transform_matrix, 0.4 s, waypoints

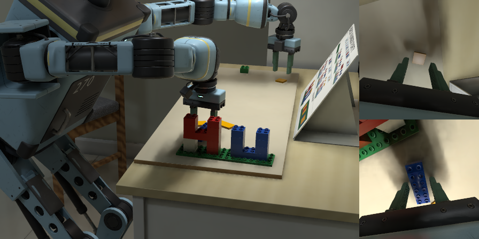R 422 80 812, -1 0 -100, -100 5 1, 46. L 505 685 840, 0 0 -100, 96 -27 0, 46. Base. Camera 956 -1356 1436, -36 86 -36, 92 39 0
right matrix: -0.046 -0.999 -0.005 0.422 -0.999 0.046 -0.004 0.080 0.005 0.005 -1.000 0.812; gripper: 0.046
left matrix: 0.275 0.961 -0.003 0.505 0.961 -0.275 -0.001 0.685 -0.002 -0.003 -1.000 0.840; gripper: 0.046
base: 0.000 0.000 0.000

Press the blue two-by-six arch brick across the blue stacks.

right matrix: -0.046 -0.999 -0.001 0.422 -0.999 0.046 -0.002 0.080 0.002 0.001 -1.000 0.812; gripper: 0.000
left matrix: 0.275 0.961 -0.003 0.504 0.961 -0.275 -0.001 0.685 -0.002 -0.002 -1.000 0.840
